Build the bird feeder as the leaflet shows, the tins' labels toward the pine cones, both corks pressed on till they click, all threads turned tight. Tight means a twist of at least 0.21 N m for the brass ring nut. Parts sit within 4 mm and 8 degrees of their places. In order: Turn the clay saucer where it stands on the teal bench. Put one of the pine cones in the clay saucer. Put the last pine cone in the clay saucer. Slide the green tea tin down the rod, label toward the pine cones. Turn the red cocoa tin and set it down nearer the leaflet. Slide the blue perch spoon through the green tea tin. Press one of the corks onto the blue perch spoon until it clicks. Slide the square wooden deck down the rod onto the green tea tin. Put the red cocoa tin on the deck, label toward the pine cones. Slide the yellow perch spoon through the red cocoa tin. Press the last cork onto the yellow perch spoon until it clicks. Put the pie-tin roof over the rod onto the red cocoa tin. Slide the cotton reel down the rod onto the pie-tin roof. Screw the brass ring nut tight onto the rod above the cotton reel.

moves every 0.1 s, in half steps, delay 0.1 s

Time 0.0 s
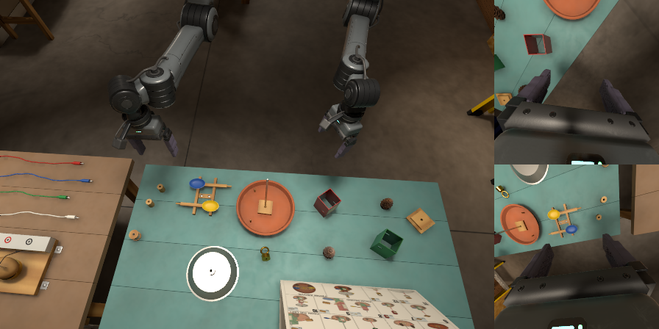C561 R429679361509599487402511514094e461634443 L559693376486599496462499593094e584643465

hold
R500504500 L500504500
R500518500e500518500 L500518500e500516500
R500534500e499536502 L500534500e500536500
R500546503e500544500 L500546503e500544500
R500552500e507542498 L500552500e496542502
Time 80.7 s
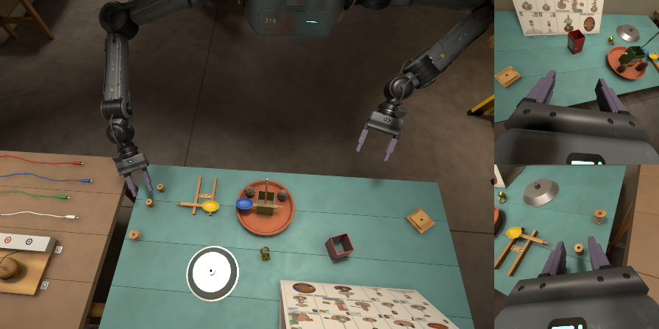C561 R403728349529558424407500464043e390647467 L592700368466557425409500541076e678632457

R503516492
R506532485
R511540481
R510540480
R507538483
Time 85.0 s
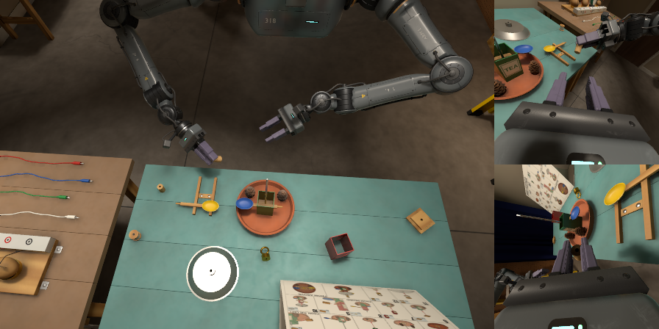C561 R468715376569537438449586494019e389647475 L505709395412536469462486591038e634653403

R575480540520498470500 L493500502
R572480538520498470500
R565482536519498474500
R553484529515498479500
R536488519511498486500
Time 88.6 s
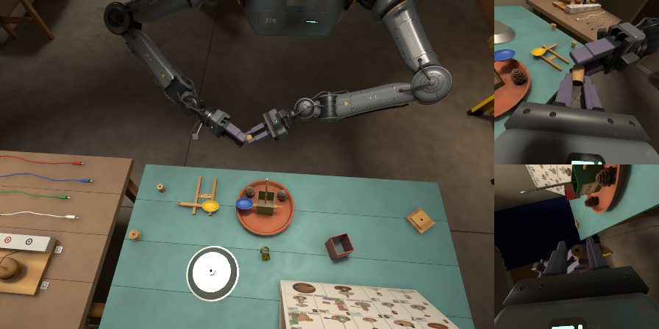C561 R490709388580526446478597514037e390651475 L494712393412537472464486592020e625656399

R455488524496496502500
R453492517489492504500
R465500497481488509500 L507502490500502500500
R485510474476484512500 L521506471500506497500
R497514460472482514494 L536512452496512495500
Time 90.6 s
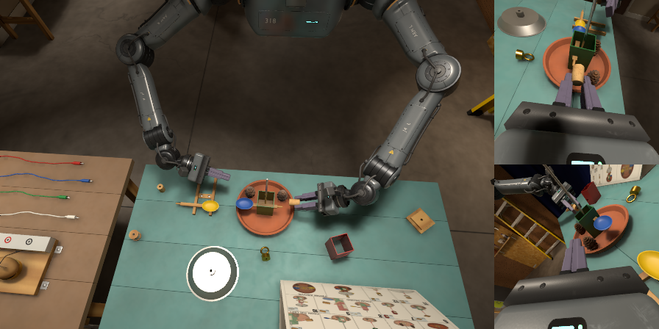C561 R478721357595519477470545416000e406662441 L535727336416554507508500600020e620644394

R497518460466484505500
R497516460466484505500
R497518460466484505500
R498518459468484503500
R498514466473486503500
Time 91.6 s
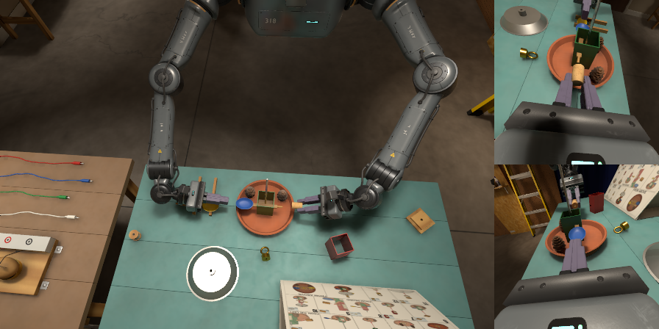C561 R477728341598517491491500400000e430667421 L536727335417555507509501600020e620644394

R514508498500502500500 L490512500503500500500
R528516496 L482522501
R530514497500502500500 L480524503501502498500
R524508498 L482520501
R514502498 L479514502
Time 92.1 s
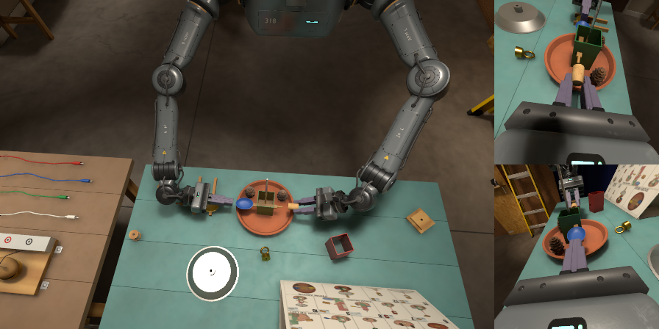C561 R482731341598517489489500401000e432669420 L532731336417555509510499600020e615648393

L473506503
L474502501
L476502502
L486500502
hold
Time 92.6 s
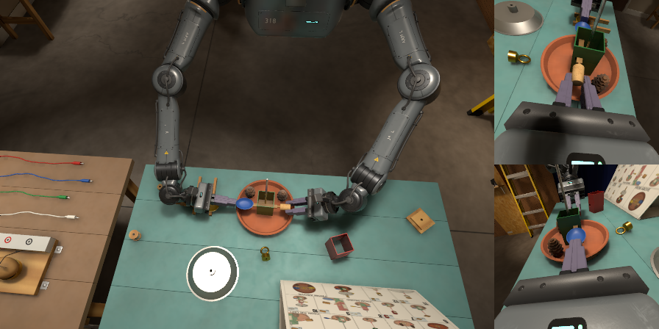C561 R483731340598517489489500401000e432669420 L526733336417555509510499600020e611649393

hold
hold
L500500500500500500512
hold
hold
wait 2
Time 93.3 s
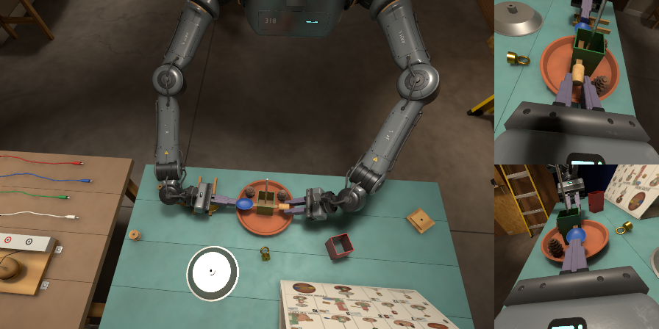C561 R483731340598517489489500401000e432669420 L526733336417555509510499600032e611649393

hold
L503500500
L514504498499500504500
R497500500 L525508496500500507500
L528510496501502508500
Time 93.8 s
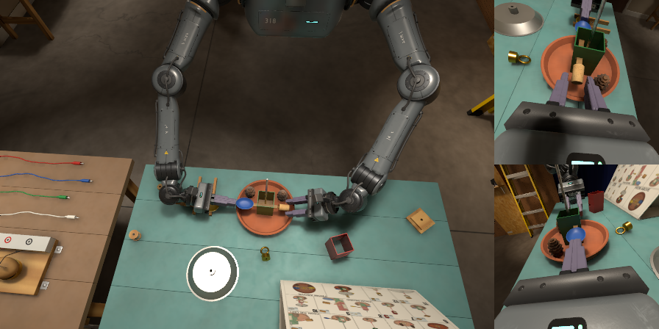C561 R483731340598517489489500401000e432669420 L529734336416553508510500600032e613651394

L524506495500502507500
hold
L503502500
hold
L500500500500500500468
hold
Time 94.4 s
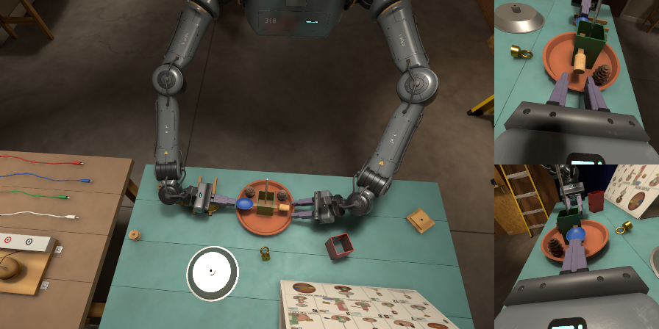C561 R482731340598517489489500401000e432669420 L532735335414550509511500599032e613653394

hold
hold
hold
hold
R503498500 L493500500
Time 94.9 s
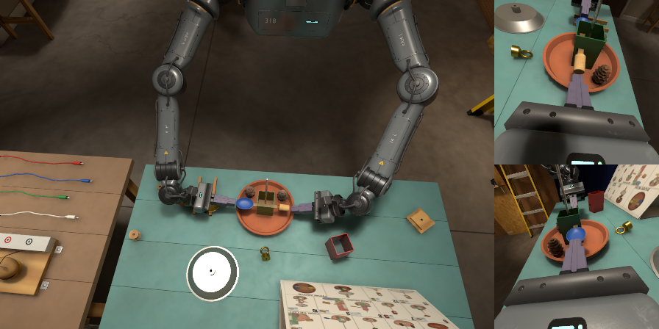C561 R483731340598517489489500401000e432669420 L532735335414550509511500599000e613653394

R507494500502502501500 L479500502
R510494500 L471500506
R512496501500502500500 L472500507
R520500503 L475500507
R523500502
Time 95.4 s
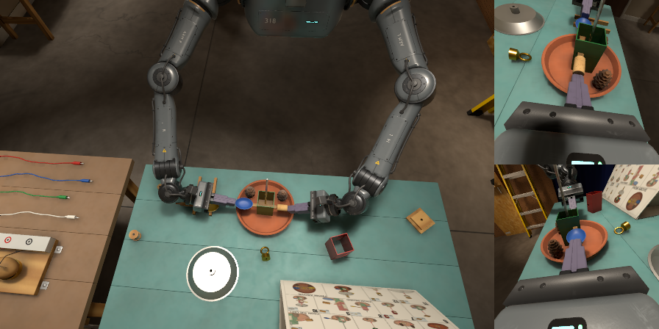C561 R483730340597518487487500401000e429667422 L528735335414551508510500600000e612653394

hold
hold
R530502503 L473496510
R538502503 L469494512
R545502503 L463492513
R550500502 L459494515
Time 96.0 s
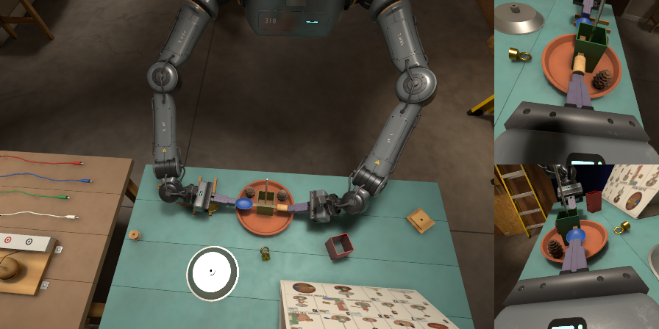C561 R483730340597519486486500401000e428667422 L528735336415552508509500600000e612652394

R550500502 L457494515
hold
R549500504
hold
R548500503 L458496514
R535498503 L467498511
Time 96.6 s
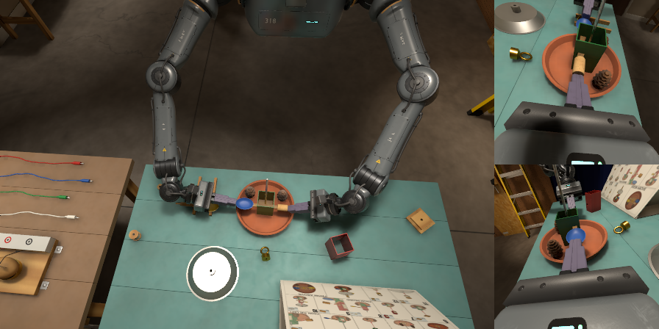C561 R483730340597519486486500401000e428667422 L529735336415552507509500600000e613652394

R520498503 L481500509
R507500500 L493502502
R497500500500496497540 L504502498500502503534
R494500501501498498540 L506502499
R494500501500500500540
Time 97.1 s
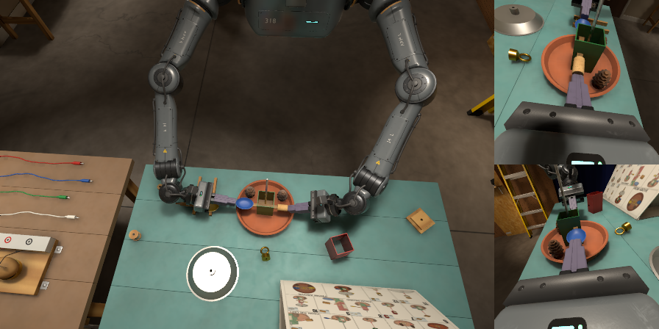C561 R482730340598517488488500401000e430668421 L529735336414550509511500599000e612653394

R497500500500500500540
R500500500500500500540
R500500500500500500526
hold
hold
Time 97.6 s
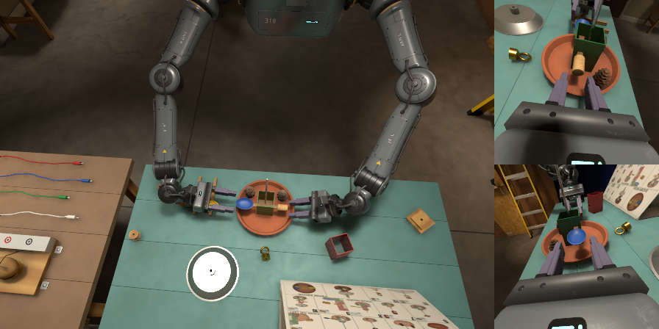C561 R482730341598518488488500401054e430668421 L529735336414550509511500599034e612654394

R503502500 L498500499
R517502497 L490498500
R531502495 L479498502
R539502494 L475498504
R541502495 L479498502
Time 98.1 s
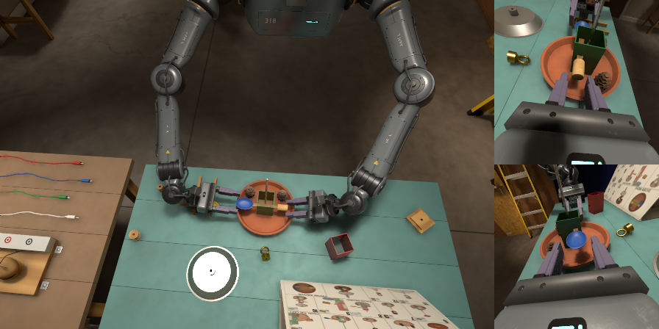C561 R488730340598518488488500401054e432668420 L526735336414550509511500599034e610654394

R537502497 L487498501
R530502497
R517502497 L500500500
hold
hold
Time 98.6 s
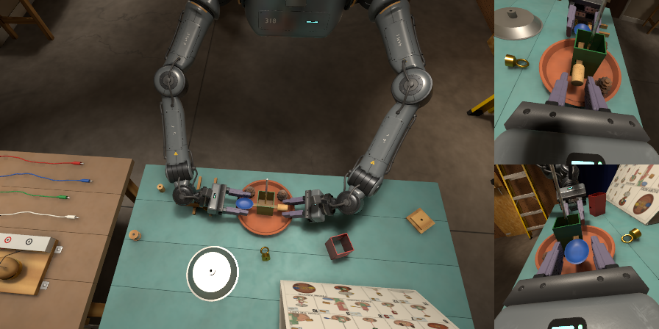C561 R494731339598517488488500401054e434669419 L524734336414550509511500599034e609654394

R497500500500500500478 L500500500500500500479
hold
hold
hold
hold
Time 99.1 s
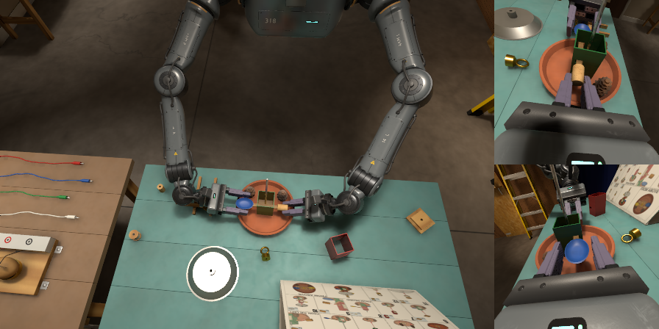C561 R494731339598517488488500401045e434669419 L524734336414550509511500599020e610654394

hold
L500500500500500500492
hold
R500500500500500500492
R497500500 L503500500
R494500501 L506500499
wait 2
R496500499 L501500498
R498498499500500500517 L498500499500500500516
hold
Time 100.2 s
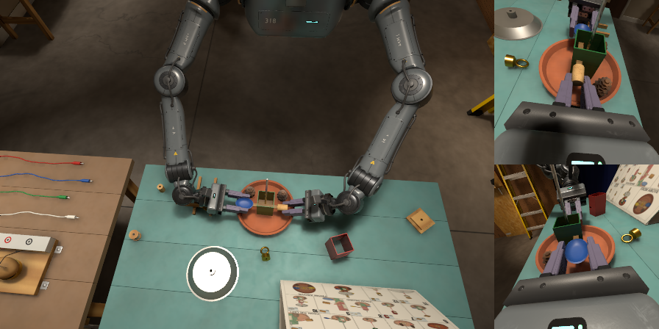C561 R494731339598518488488500401039e434669419 L524734336414550509511500599020e609654394

hold
hold
hold
hold
hold
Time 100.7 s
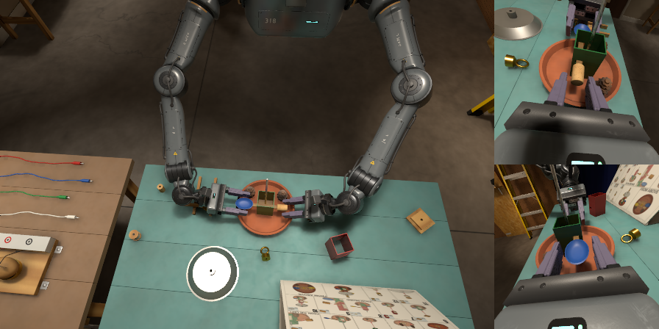C561 R494730339598517488488500401056e433669419 L524734336414550509511500599036e609654394

hold
hold
R478492503 L518482499500498500500
R457482508502502501500 L541466495501496498500
R447472515504510505500 L558470493504486491500
R448468524506518509500 L562486496508478486503
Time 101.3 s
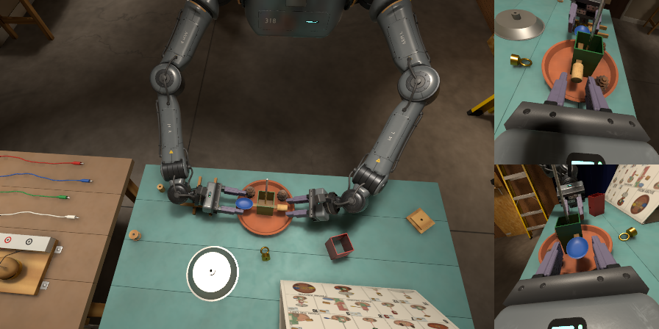C561 R487727341597519486485501401056e425665423 L532729335415553505506499600036e618647394

R456470532509526512500 L563498499510472483500
R470474537511530513500 L561506498510468483511
R476472537511530513500 L560506497509468482500
R474472538511530513500 L561506495509468482515
R474474538511532513500 L560506497509466484500
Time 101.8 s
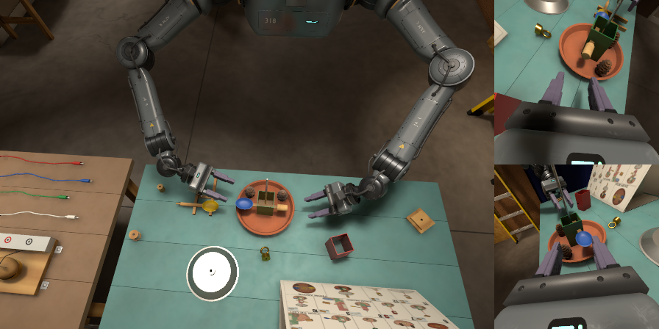C561 R478720349588532465461506408056e401653442 L547730334425565489479492597054e632638398

R474474538511532513500 L561508498509466484509
R476476539509532512500 L560506497506466485500
R474474538509532512500 L561504495505466486509
R472474539507534510500 L560504497505466486500
R472474539507534510500 L561506498504464488508
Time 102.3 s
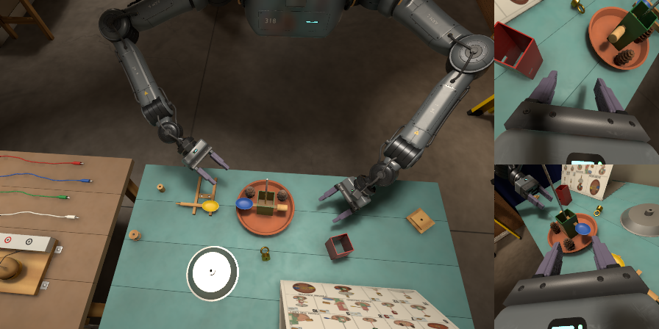C561 R470713360569545443434507425056e391643461 L564731333441576471447491584073e642634404

R472474539507534510500 L561506498503464490500
R472472539506534509500 L562504496503462490509
R472472539504534508500 L561504495502462491500
R470472537504534508500 L561504498499464492500
R470474537504534508500 L561504498499464492500
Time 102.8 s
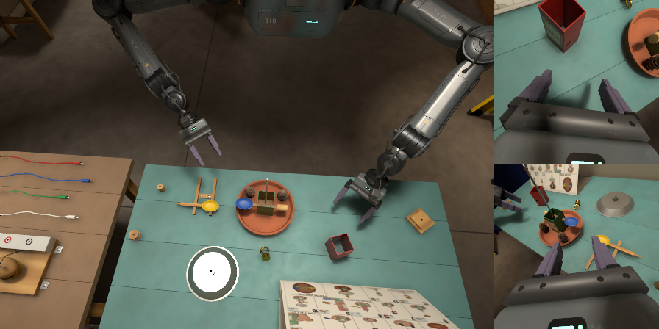C561 R462705371543554427413504451056e387636476 L580733332461581456421495561090e650633409

R474476535502532507500 L562502496498462493500
R480480527501526506500 L561502498495462494500
R486486519502518504500 L563504499495462494500
R492492511 L563504499494462495500
L561502498494464495500
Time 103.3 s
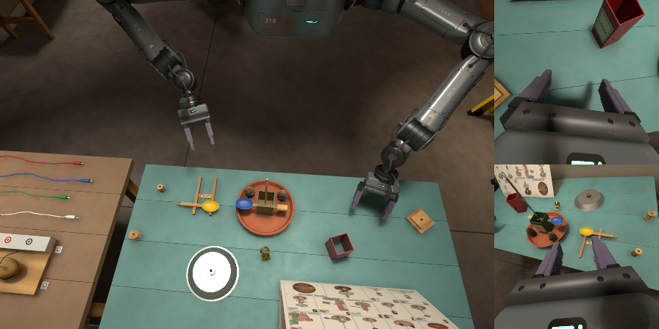C561 R457700379522557421404500473056e387633482 L598733332485581443404502529090e655634414

R500500500500500500500 L561502498491464496500
L563500499488464496500
L562502501488464496500e508504509
L563502499487464498500e505504506
L561500498486464499500
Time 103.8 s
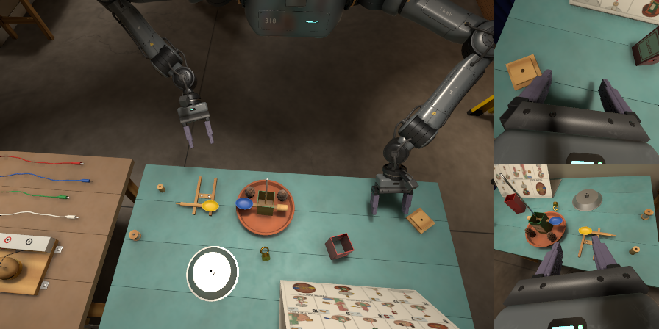C561 R456700379522557421404500473056e387633482 L616734332511574433401506491090e658636417

L564500500485464497500
L563500502484466498500
L562500501481468499500
L560500502481468499500
L556500502484470498500
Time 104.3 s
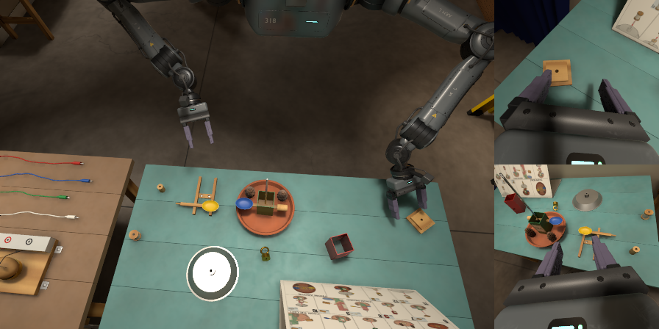C561 R456700379522557421404500473056e387633482 L634734332534562430409503459090e659640420

L544500500487476498500
L530498500488482499500
L514500501
L504500501
hold
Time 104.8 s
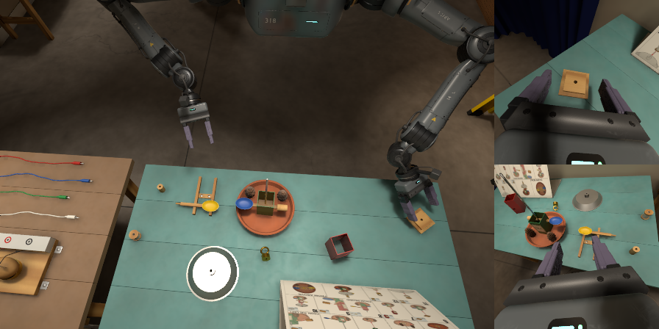C561 R456700379522557421404500473056e387633482 L641734332544557430416500446090e659642420

hold
L503514492
L507530483
L510538480
L509538482e477514478
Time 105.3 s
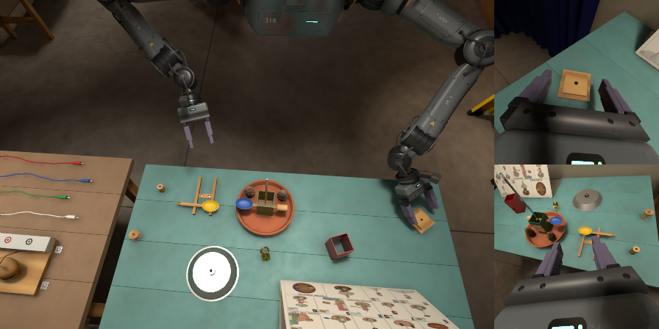C561 R456700379522557421404500473056e387633482 L642739329544557430415500447090e657644418

L509534484
L506528485
L504516491502500501500
hold
hold
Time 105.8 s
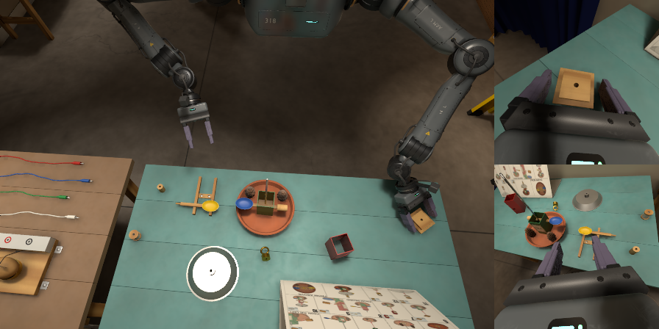C561 R456700379522557421404500473056e387633482 L644745326544557431415500447090e653647415

L500500500500500500471
hold
hold
hold
hold
hold
